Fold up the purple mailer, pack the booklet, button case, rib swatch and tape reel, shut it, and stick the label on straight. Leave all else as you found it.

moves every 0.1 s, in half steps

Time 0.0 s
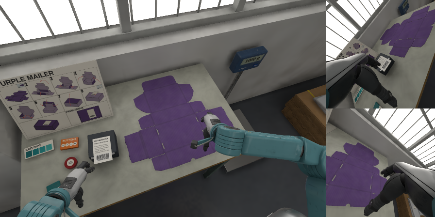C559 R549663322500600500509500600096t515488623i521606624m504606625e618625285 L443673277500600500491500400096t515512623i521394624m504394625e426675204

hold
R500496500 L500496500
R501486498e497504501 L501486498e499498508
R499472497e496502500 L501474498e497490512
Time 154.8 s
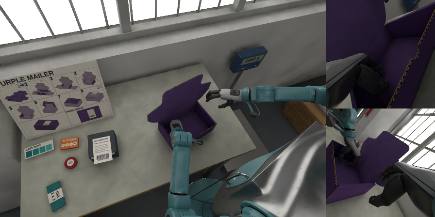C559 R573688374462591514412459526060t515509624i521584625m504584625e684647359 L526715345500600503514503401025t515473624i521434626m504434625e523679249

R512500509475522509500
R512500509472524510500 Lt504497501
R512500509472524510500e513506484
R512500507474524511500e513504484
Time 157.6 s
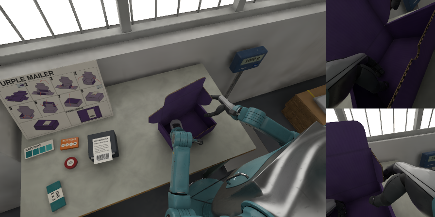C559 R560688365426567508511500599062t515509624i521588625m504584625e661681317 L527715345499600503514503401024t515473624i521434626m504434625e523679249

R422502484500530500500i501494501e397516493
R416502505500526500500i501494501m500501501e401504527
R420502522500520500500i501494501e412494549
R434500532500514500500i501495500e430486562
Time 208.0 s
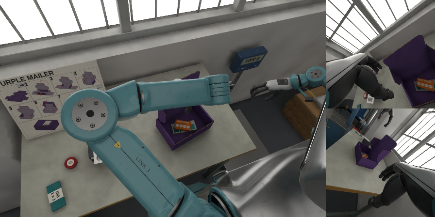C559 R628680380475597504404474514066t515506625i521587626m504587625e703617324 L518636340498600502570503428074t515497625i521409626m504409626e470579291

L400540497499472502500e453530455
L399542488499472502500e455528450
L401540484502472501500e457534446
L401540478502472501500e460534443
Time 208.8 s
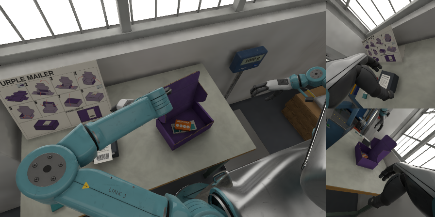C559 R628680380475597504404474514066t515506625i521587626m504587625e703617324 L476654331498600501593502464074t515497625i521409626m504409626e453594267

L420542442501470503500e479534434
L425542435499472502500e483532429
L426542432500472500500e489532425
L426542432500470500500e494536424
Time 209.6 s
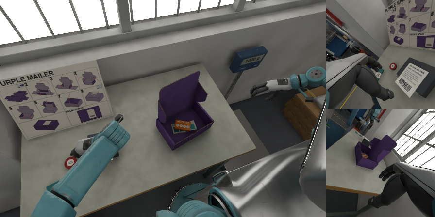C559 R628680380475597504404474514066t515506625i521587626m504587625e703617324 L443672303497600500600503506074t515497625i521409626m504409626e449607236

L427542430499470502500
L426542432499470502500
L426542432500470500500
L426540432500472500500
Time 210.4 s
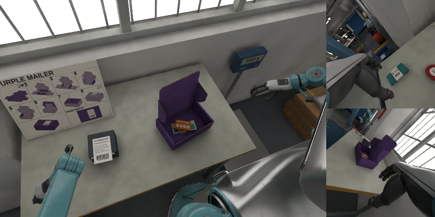C559 R628680380475597504404474514066t515506625i521587626m504587625e703617324 L411690273498600498588503548074t515497625i521409626m504409626e453611222

L486508486
L499500497499500502500
hold
L497504503t500498500i500501500m500502500
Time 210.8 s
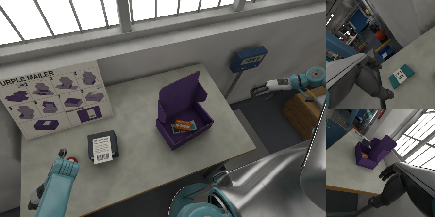C559 R628680380475597504404474514066t515506625i521587626m504587625e703617324 L410691271497600498587503550074t515497625i521409626m504409626e453611222

L480530507t500497500m500501500
L463556511t500490500i500505500m500503499
L454568512t500499500i500499500m500500499
L455568510t500494500i500504500m500503500
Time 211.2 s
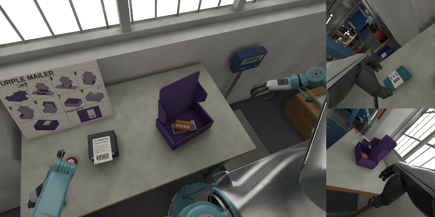C559 R628680380475597504404474514066t515506625i521587626m504587625e703617324 L403701273498600498587503550065t515491625i521412626m504411625e450612231

L469562507t500503500i500500499m500501501
L485554505t500503500i500501500
L495548502i500499500e500526526
L498544499m500500499
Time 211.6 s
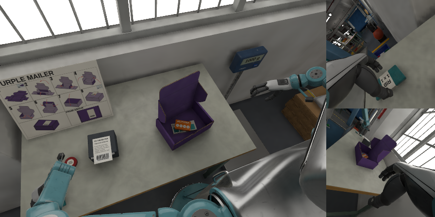C559 R628680380475597504404474514066t515506625i521587626m504587625e703617324 L398713274498600498587503550067t515494625i521412625m504412626e449616241

L501528498
hold
hold
Lt501499500i500502500m500503501
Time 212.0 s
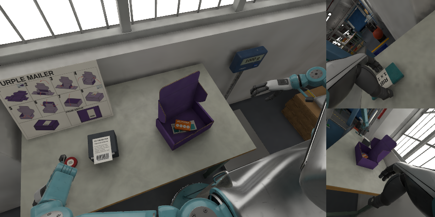C559 R628680380475597504404474514066t515506625i521587626m504587625e703617324 L398716274498600499587503550068t515495625i521412626m504412625e449618243

Lt500493500i500508500m500508501
Lt500489500i500511500m500512500
Li500511500m500512500
Lt501489500i500512500m500512500
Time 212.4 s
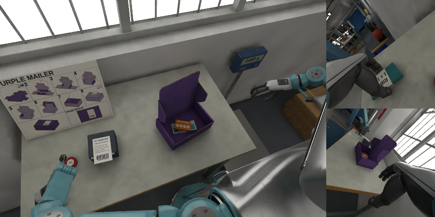C559 R628680380475597504404474514066t515506625i521587626m504587625e703617324 L399716274498600499587502550052t514490625i521423626m504423626e449618243

Lt501498500i500501500m500501500
Lt501489499i500504499m500502498
Lt501480498i500508498m500503498
L500498500t502477497i500511498m500506498
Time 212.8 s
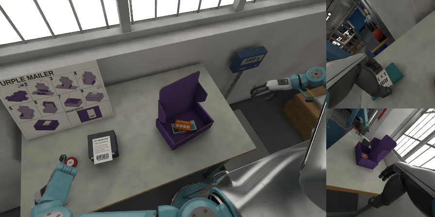C559 R628680380475597504404474514066t515506625i521587626m504587625e703617324 L399716274498600499587503550050t515489625i521424625m504423625e449618243

L498470499t502476496i500514497m500509498
L498438499
L501422498
L502422501
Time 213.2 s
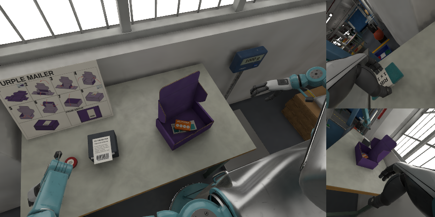C559 R628680380475597504404474514066t515506625i521587626m504587625e703617324 L399703274497600499587503550050t515488624i522424625m504424625e450614236

L500424500
L500430500
L500456500
L500484500
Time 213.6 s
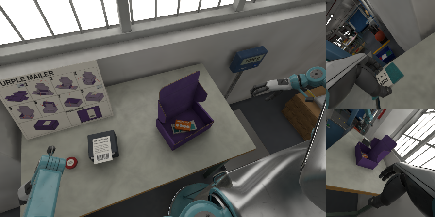C559 R628680380475597504404474514066t515506625i521587626m504587625e703617324 L399691274497600499587503550050t515488624i522424625m504424625e451611228

hold
hold
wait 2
L537494526500502500500
L574486551500504500500
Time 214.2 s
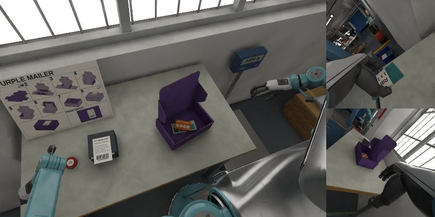C559 R628680380475597504404474514066t515506625i521587626m504587625e703617324 L401691276497600499587503549050t515488624i522424625m504424625e451611229

L590482560500504500500
L591484558500506500500
L593488554500506500500
L595490553501508498500
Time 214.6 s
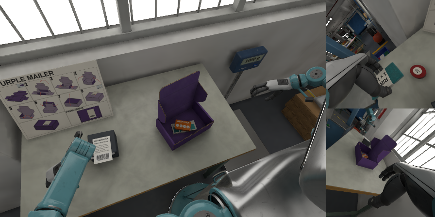C559 R628680380475597504404474514066t515506625i521587626m504587625e703617324 L421687288496600499589504546050t515488624i522424625m504424625e450612233

L598494550499508497500e493498549
L600496546498508499500e495500556
L599496544500510500500t500478496m501509498e497502557
L600500540499512497500e499504562
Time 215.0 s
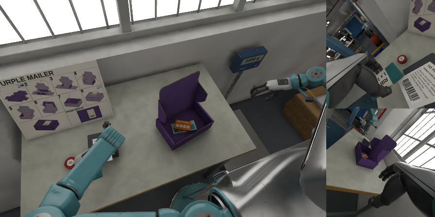C559 R628680380475597504404474514066t515506625i521587626m504587625e703617324 L442686298497600499592504540050t515488624i522424625m504424625e449612244

L602500536499512497500
L603500534500512500500
L603500533500512500500t502477497i499513498
L604500531501514498500e520512585
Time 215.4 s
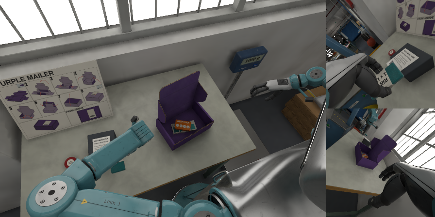C559 R628680380475597504404474514066t515506625i521587626m504587625e703617324 L464686306496600499595504531050t514488624i522424625m505424625e450614260

L604500531499516497500e525512588
L604498531498518499500e533516591
L605498529500520500500e541516592
L605498529501522498500e551498598
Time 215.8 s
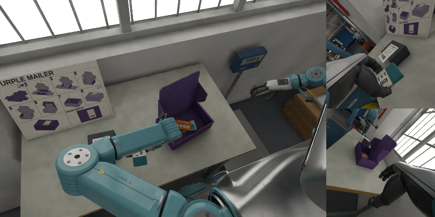C559 R628680380475597504404474514066t515506625i521587626m504587625e703617324 L487686313496600500598504518050t514488624i521424625m505424625e457617280

L605498529499526497500e563480602
L602496530500532500500e570472599
L596496530500534500500e574476585
L588496527498536499500e568484568
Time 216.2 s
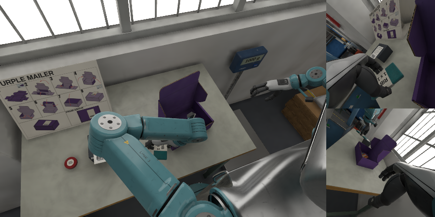C559 R628680380475597504404474514066t515506625i521587626m504587625e703617324 L509685319496600500600504496050t514488624i521424625m505424625e472613301

L576496526499538497500e558492549
L566496524501538498500e546494536
L557496525500538500500t503477496
L551496523500538500500
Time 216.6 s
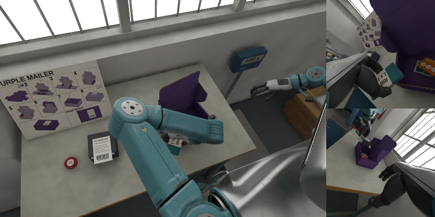C559 R628680380475597504404474514066t515506625i521587626m504587625e703617324 L524684324497600501595503468050t514488624i521424625m505424625e484611310

L543498521501540498500
L539498522501540498500
L532500522500538500500
L530500521500538500500
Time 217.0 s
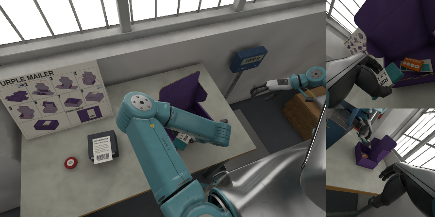C559 R628680380475597504404474514066t515506625i521587626m504587625e703617324 L532684329497600501581503442050t515488624i521424625m505424625e488609313

L526500521501538498500
L522500520501538498500
L520502521500538500500
L517502522500538500500
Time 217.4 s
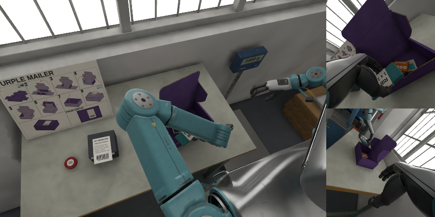C559 R628680380475597504404474514066t515506625i521587626m504587625e703617324 L537684333498600502562503421050t515488624i521424625m505424625e489607313

L514502525500538500500
L510504523501538498500
L507506525501538498500
L506506528500538500500
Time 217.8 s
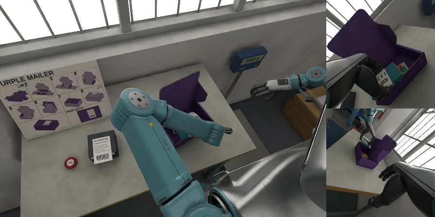C559 R628680380475597504404474514066t515506625i521587626m504587625e703617324 L540685338499600503540503408050t515488624i521424625m505424625e485604311

L503506531500538500500e479480487
L500506532501538498500e480482486
L496508537501538498500e476484484
L493512545500538500500e480492486
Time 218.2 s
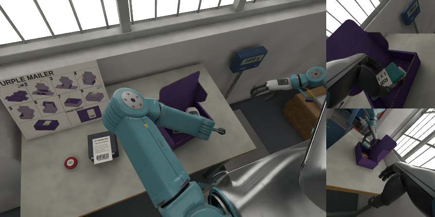C559 R628680380475597504404474514066t515506625i521587626m504587625e703617324 L540687346500600503509503400050t515488624i521424625m505424625e481601308

L487516555500538500500e473512481
L483516560501534498500e480514486
L486512540501520498500e490506494
L496504516500508500500t501478497i499514497e496502499
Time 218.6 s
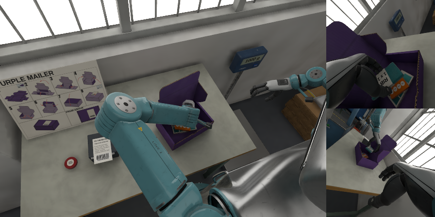C559 R628680380475597504404474514066t515506625i521587626m504587625e703617324 L537690357500600503486503401050t515488624i521424625m505424625e478602306

hold
hold
hold
hold
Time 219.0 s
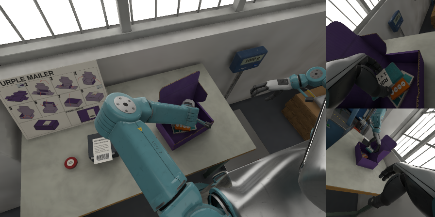C559 R628680380475597504404474514066t515506625i521587626m504587625e703617324 L537690357500600503485503401050t515489624i521424625m505424625e478602306

L500538500
L500572500
L501578498
L501560498e500564494
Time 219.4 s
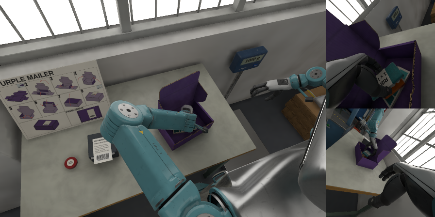C559 R628680380475597504404474514066t515506625i521587626m504587625e703617324 L538703357500600502485502401050t515489624i521424625m505424625e479612307

L501546498
L498536499t500482498i500510498m500506499
L500520500t500494500i500503500m500502500
Lt500501500i500499500m500499500
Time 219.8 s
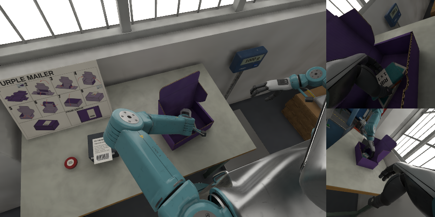C559 R628680380475597504404474514066t515506625i521587626m504587625e703617324 L537709357500600503485503401051t515490624i521424625m505423626e479620306

Lt500501500i500499500m500499500
L500500500t500501500i500498500m500498500
Lt500502500i500498500m500498500
Lt500505500i500493500m500493500
Lt500503500
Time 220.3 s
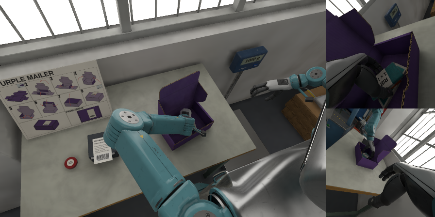C559 R628680380475597504404474514066t515506625i521587626m504587625e703617324 L537709357500600503485503401060t515494624i521418625m505418626e479620306

Lt501500500
Lt500497500
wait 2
L500460500t500502500i500497500m500497500
L500420500t500502500
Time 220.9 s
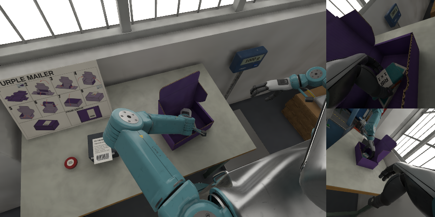C559 R628680380475597504404474514066t515506625i521587626m504587625e703617324 L537709357500600503485503401061t515492624i521415625m505415626e478618305

L500404500e488424497
L500412500e493426497
L500446500
L500480500
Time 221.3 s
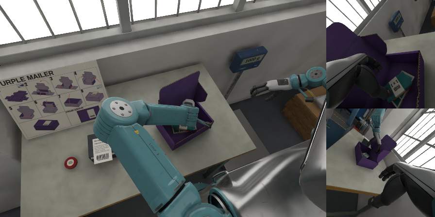C559 R628680380475597504404474514066t515506625i521587626m504587625e703617324 L538689357500600503485503401066t515493624i521413625m505413625e476605305

hold
hold
hold
Le486534488
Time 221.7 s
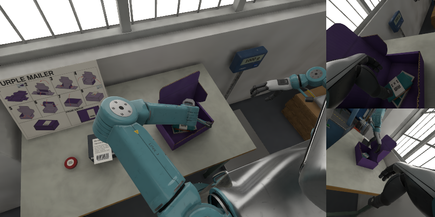C559 R628680380475597504404474514066t515506625i521587626m504587625e703617324 L538689357500600503485503401066t515493624i521413625m505413625e476604304

Le477564478
Le475578471
Le480580468
Le488578470
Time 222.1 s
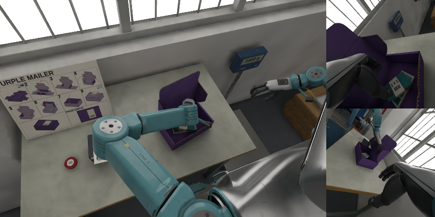C559 R628680380475597504404474514066t515506625i521587626m504587625e703617324 L537689357500600502485502401066t515493624i521413625m505413625e471619299

Le495578470
Le502578468
Le508578469
Le514576469
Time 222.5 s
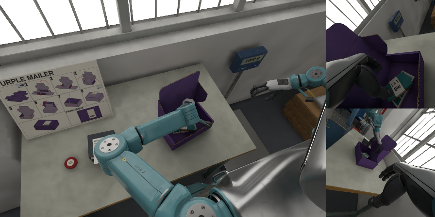C559 R628680380475597504404474514066t515506625i521587626m504587625e703617324 L537689357500600502485502401066t515493624i521413625m505413625e471636292

Le521576470
L502500501e528574468
Le534572468
Le540570469
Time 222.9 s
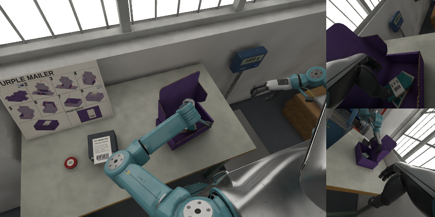C559 R628680380475597504404474514066t515506625i521587626m504587625e703617324 L537689357500600503485503401066t515493624i521413625m505413625e477651286

Le547568469
Le555566470
Le543546478
hold
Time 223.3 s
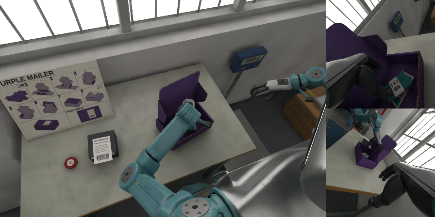C559 R628680380475597504404474514066t515506625i521587626m504587625e703617324 L538689357501600503485503401066t515493624i521413625m505413625e487664280

L500500500
hold
hold
L490458492500490500500t500503500i500498500m500498500
L481416484500478500500t500505500i500495500m500495500
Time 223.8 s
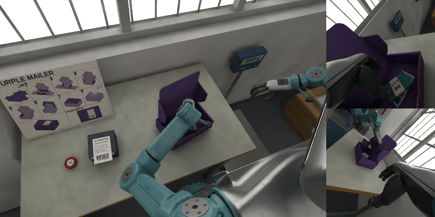C559 R628680380475597504404474514066t515506625i521587626m504587625e703617324 L537686356500600503488503401067t515494624i521412625m505412625e487664280

L477398478500474500500
L477398478500474500500t500503500
L476398480500474500500
L474400479500474500500e491452550
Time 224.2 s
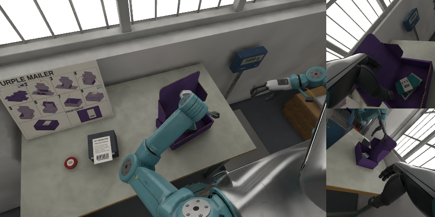C559 R628680380475597504404474514066t515506625i521587626m504587625e703617324 L531664352500600504507504400076t515498624i521408625m504408625e487659288

L463404479498474499500e462424547
L450410480497472501500e427386533
L436418481499472502500e414372511
L426428481500472500500e419384487
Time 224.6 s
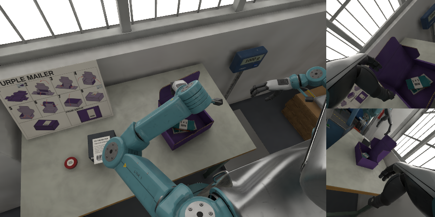C559 R628680380475597504404474514066t515506625i521587626m504587625e703617324 L523647348499600503524504403076t515499624i521408625m504408625e474638294

L414450483498474499500e424406459
L405472484498478499500e428422432
L402496482498484499500e432442412
L400516482500488500500e445472405
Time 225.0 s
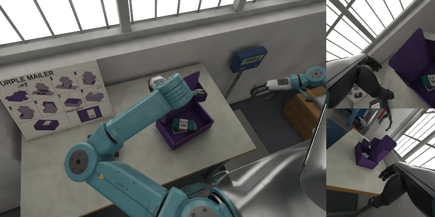C559 R628680380475597504404474514066t515506625i521587626m504587625e703617324 L502638344499600502542503409076t515499624i521408625m504408625e458621281

L402532482500490500500e459496404
L407542480
L410548477500496500500
L412550473
